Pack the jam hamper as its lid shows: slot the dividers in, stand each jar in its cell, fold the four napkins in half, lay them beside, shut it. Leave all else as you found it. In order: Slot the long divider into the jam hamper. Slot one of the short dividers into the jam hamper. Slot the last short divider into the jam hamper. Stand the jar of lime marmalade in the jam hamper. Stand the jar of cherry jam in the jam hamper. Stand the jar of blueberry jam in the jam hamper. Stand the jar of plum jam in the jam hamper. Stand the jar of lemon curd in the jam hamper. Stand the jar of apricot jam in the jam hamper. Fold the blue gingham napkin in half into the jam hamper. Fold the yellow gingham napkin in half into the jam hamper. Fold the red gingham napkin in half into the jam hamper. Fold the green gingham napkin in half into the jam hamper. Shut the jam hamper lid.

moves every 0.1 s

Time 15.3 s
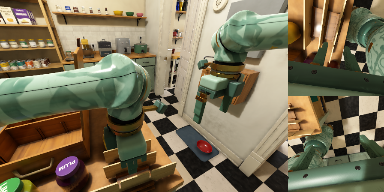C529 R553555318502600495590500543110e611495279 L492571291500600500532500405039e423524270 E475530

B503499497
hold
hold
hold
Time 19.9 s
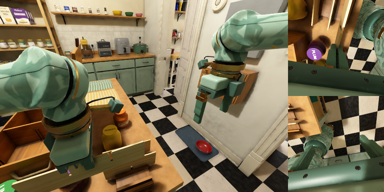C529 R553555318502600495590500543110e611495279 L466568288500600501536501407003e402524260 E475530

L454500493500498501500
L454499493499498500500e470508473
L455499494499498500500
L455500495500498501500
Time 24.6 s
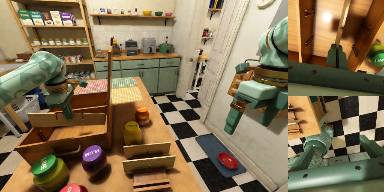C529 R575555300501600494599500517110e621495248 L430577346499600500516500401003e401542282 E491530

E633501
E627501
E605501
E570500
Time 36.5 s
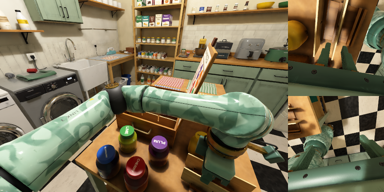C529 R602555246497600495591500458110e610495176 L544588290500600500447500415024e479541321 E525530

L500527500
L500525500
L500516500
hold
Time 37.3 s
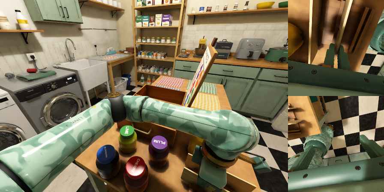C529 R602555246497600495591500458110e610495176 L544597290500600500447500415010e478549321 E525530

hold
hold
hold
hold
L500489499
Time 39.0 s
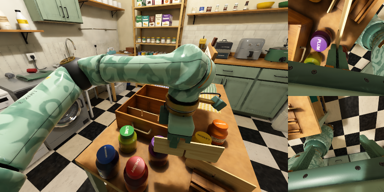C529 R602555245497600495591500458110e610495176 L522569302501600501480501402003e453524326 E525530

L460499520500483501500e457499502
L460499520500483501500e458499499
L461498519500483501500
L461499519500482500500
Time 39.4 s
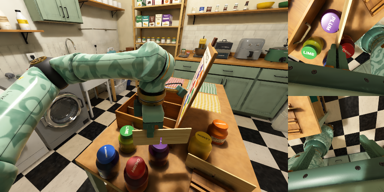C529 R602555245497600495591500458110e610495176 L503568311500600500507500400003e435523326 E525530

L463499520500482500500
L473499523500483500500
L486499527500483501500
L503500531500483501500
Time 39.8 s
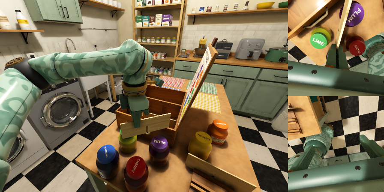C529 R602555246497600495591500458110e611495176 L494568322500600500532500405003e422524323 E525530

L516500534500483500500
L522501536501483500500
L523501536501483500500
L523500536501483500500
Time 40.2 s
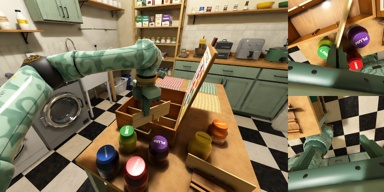C529 R602555245497600495591500458110e610495176 L503568337499600499555500416003e431523325 E525530

L522500535501484499500
L521501533501485499500e527506504
L519501530501486499500e527505503
L515501524501488500500
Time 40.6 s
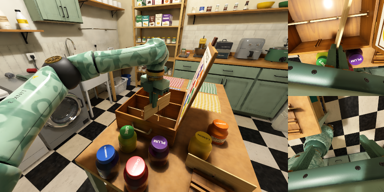C529 R602555245497600495591500458110e610495176 L511569348500600499570500428003e442523326 E525530

L511499517502492500500
L506500509501496500500
hold
hold
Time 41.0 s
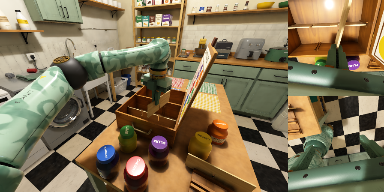C529 R602555246497600495591500458110e610495176 L514569354500600500575500434003e447523326 E525530

hold
L500503499
L499506499
L499510499
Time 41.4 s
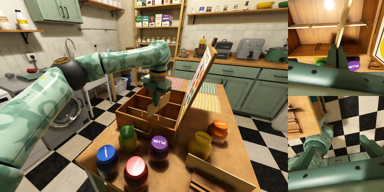C529 R602555246497600495591500458110e610495176 L514570353499600500575500434003e447524327 E525530

L500511499500499499500
L501510498500497499500
L501508498500495500500
L501505498500493500500
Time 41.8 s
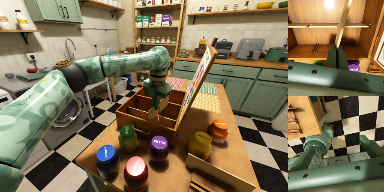C529 R602555246497600495591500458110e610495176 L514575353500600500579500438003e446527327 E525530

L502503498501491500500
L502502499501491500500
L502502498500491500500
L502502498500492500500
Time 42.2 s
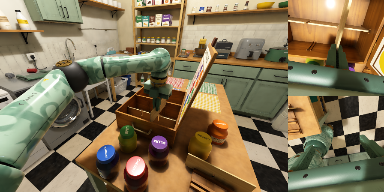C529 R602555246497600495591500458110e610495176 L515576352500600500586500449003e447526327 E525530

L502501498500493499500
L501501498500494499500
L500501499500495500500
hold
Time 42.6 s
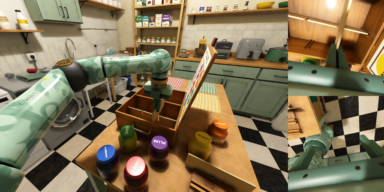C529 R602555246497600495591500458110e610495176 L516577352500600500590500456003e447526327 E525530

hold
hold
L500501499
L501503499
L501506499
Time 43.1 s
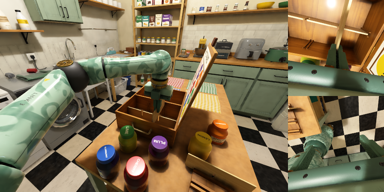C529 R602555246497600495591500458110e610495176 L516578352500600500590500456003e447526327 E525530

L501508500500499500500
L500508500
L500508500
L499508499
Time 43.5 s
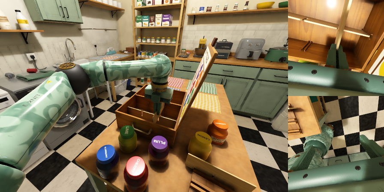C529 R602555246497600495591500458110e610495176 L516582352500600500590500457003e448528327 E525530

L499508499
L500506500
L500504500
hold
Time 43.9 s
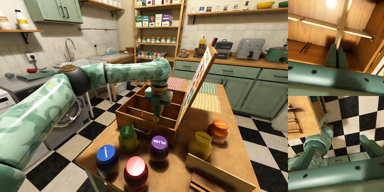C529 R602555246497600495591500458110e610495176 L516584352500600500590500457003e447530328 E525530

hold
hold
L500504500
L500508500
L500509499
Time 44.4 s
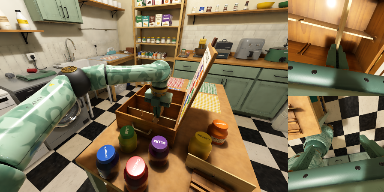C529 R602555246497600495591500458110e610495176 L516587352500600500590500457003e447531328 E525530

L499509499
L499509499
L500508500
L500505500
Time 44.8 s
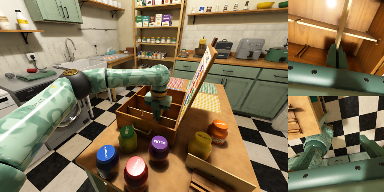C529 R602555246497600495591500458110e610495176 L516590352500600500590500457003e447533328 E525530

hold
hold
hold
L500504500
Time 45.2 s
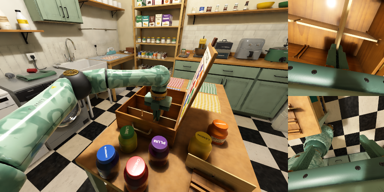C529 R602555246497600495591500458110e610495176 L516591352500600500590500457003e447533328 E525530

L500508500
L500510500
L499509500
L499510500
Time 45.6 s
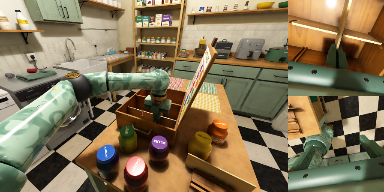C529 R602555246497600495591500458110e610495176 L516595352500600500590500457003e447536329 E525530

L500510499
hold
L500501499
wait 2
L500500500500500500525
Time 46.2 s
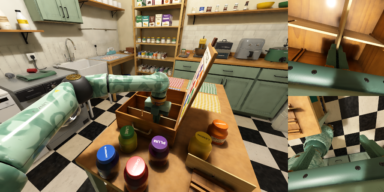C529 R602555246497600495591500458110e610495176 L516597352500600500590500457003e447537329 E525530

hold
hold
hold
hold
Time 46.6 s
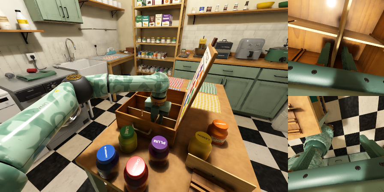C529 R602555246497600495591500458110e610495176 L516597352500600500590500457028e447537329 E525530

hold
hold
hold
L499489499
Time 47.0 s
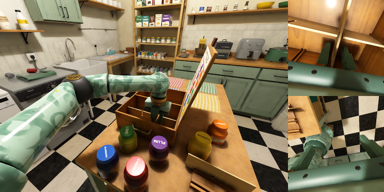C529 R602555246497600495591500458110e610495176 L516597352500600500590500457028e447537329 E525530

L499478499
L498465500
L498460498500501500500
L496467493500507500500
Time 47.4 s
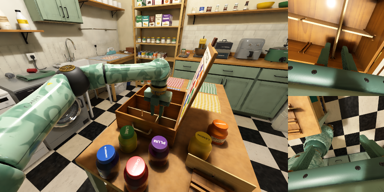C529 R602555246497600495591500458110e610495176 L516583351500600501590500456028e447530328 E525530

L494480487500513500500
L493490484499516500500
L494495482499517500500
L494498482500517500500
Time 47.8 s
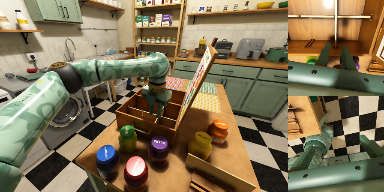C529 R602555246497600495591500458110e610495176 L513579345501600500577500436028e442528327 E525530

L493499482500517501500
L493499482500517501500
L494499482500517500500
L494499482500517500500
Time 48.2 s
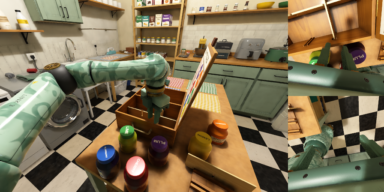C529 R602555246497600495591500458110e610495176 L510578337501600501558500419028e438528327 E525530

L493498482499517500500
L494498482499518501500
L494499482500518501500
L494499482500517500500
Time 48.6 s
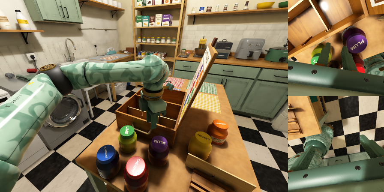C529 R602555246497600495591500458110e610495176 L508578330500600501535501406028e435529327 E525530

L493499482499517500500
L493499482499517501500
L493498483500517501500
L494498483500517500500
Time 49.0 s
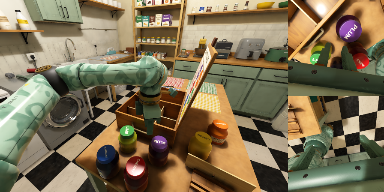C529 R602555246497600495591500458110e610495176 L505577323500600501511501401028e433530327 E525530

L494498482500517500500
L494499482500517500500e497504500
L496499482500517500500e500506501
L508500481499516501500
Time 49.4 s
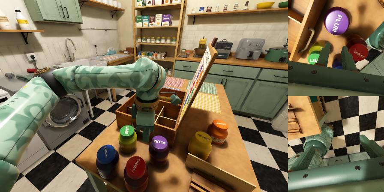C529 R602555245497600495591500458110e611495176 L503577315501600501486501401028e431531327 E525530

L522500480499516501500
L534500480500515500500
L539501480500514500500
L541501481500513500500
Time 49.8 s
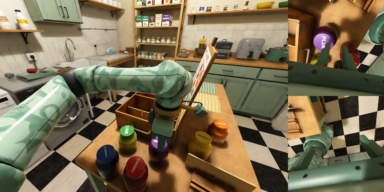C529 R602555245497600495591500458110e610495176 L517577307499600500465500406028e446531328 E525530

L542501481500513499500e546505496
L542501482500513499500e546507493
L542502484500511499500e543507491
L544504491500508499500e543507488
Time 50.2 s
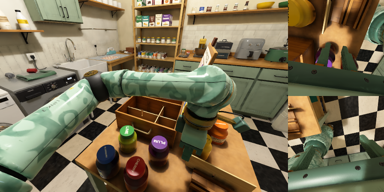C529 R602555245497600495591500458110e610495176 L533578300500600500450500413028e465533325 E525530

L544507498500504499500e540510487
L540513504501502499500e535515487
L533521506
L519529504
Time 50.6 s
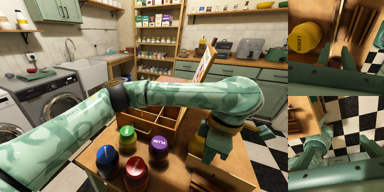C529 R602555246497600495591500458110e610495176 L551585301500600500446500416028e480539320 E525530

L507533502
L500530501
L499523500
L499513500
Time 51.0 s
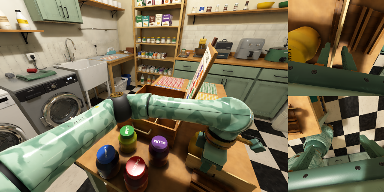C529 R602555245497600495591500458110e610495176 L551596301500600500446500416028e481548319 E525530

L500504500
hold
hold
L500499501500500500490
hold
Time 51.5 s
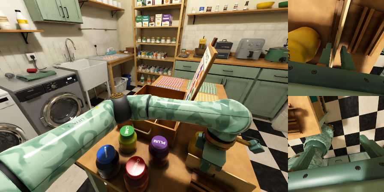C529 R602555246497600495591500458110e610495176 L551597301501600500447501415018e481549319 E525530

L500499501
hold
hold
L500500499
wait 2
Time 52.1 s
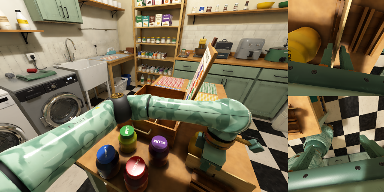C529 R602555245497600495591500458110e610495176 L552597301501600500447500415018e481549319 E525530

hold
L500499500500500500482
hold
hold
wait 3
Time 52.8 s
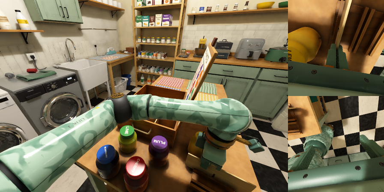C529 R602555245497600495591500458110e610495176 L552597301500600500447500415003e481548319 E525530

hold
hold
L499489500
L499477499
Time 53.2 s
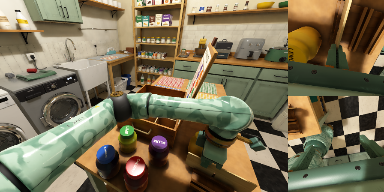C529 R602555245497600495591500458110e610495176 L552594302501600500447501415003e481547319 E525530

L500465499
L499459498500499501500e502471498
L492458492e497470499
L483462486
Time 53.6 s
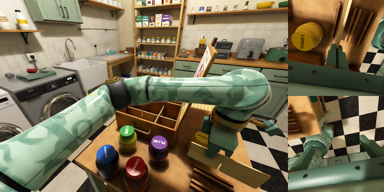C529 R602555246497600495591500458110e610495176 L549578299500600501447500415003e481536319 E525530

L473470486500497500500
L465478491499494500500
L460488502499490500500
L457494512499487501500
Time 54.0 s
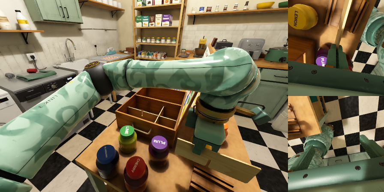C529 R602555246497600495591500458110e610495176 L535570298501600501457501410003e469526323 E525530

L456498517499485501500
L456498518499485501500e454498509
L456498519500485501500
L457498519500485501500
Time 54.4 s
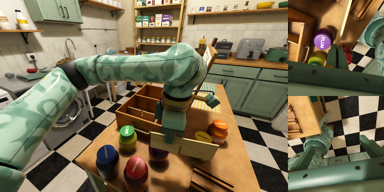C529 R602555246497600495591500458110e610495176 L517569306500600500477500403003e450524326 E525530

L457499518500485500500
L457499518500485500500
L462499522500484501500
L469499526499483501500
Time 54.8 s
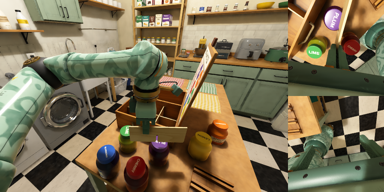C529 R602555246497600495591500458110e611495176 L501568315500600500499500400003e431523325 E525530

L480500530500483501500
L490500533500483500500
L495500534500482500500e496504500
L496500535501482500500e499505501
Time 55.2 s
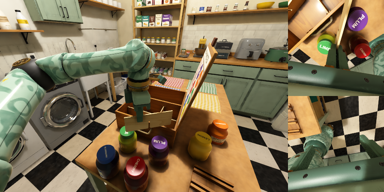C529 R602555245497600495591500458110e610495176 L496568329500600499525499403003e425524324 E525530

L496501535501483500500
L496501534501483500500
L496500534501483500500
L496500534501483500500
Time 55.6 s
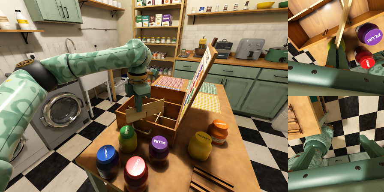C529 R602555246497600495591500458110e610495176 L495569343500600499548500412003e425525325 E525530

L496500534501482500500
L496500534501482500500
L496500532501484500500
L497500528501486500500
